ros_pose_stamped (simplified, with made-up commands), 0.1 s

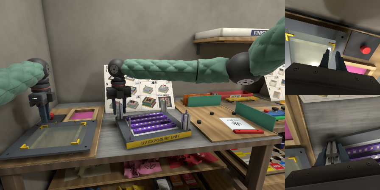R 860 -140 66, 0 0 -100, -26 -97 0, 36. L 948 163 74, 0 1 -100, 91 -41 0, 20. Base. Camera 213 161 353, 80 -54 -28, -56 -83 0
right_pose: {position: {x: 0.8604, y: -0.1403, z: 0.0662}, orientation: {x: 0.991, y: -0.132, z: -0.001, w: 0.000}}
right_gripper: {position: 0.0356}
left_pose: {position: {x: 0.9485, y: 0.1629, z: 0.0736}, orientation: {x: -0.840, y: -0.542, z: -0.003, w: 0.003}}
left_gripper: {position: 0.0202}
base: {forward: 0.0000, left: 0.0000, turn_left: 0.000}

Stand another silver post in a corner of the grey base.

right_pose: {position: {x: 0.8608, y: -0.1403, z: 0.0703}, orientation: {x: 0.991, y: -0.132, z: -0.001, w: 0.001}}
left_pose: {position: {x: 0.9485, y: 0.1627, z: 0.0738}, orientation: {x: -0.840, y: -0.542, z: -0.003, w: 0.003}}
